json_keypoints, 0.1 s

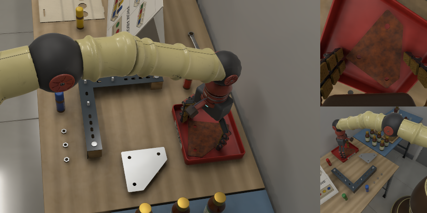R 721 461 15, 0 1 -100, 81 -59 0, 117. Camera 634 -288 1079, -4 60 -80, 97 20 11
{"arm": {"points": [720.6, 459.8, 135.2, 665.2, 501.0, 15.5, 776.1, 420.4, 14.9]}}

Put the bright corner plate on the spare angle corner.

{"arm": {"points": [719.6, 459.7, 163.6, 661.6, 501.7, 44.0, 777.3, 419.1, 43.3]}}
